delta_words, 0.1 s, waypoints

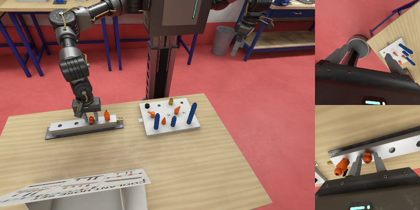R -265 663 521, 0 100 0, -98 0 -21, 36. L 430 391 792, 0 100 0, -60 0 -80, 110. Base. Camera 729, 6 72 69, 100 -8 0

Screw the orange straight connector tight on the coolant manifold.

R right 1 ccw 41 L right 0 cw 1 B501500500
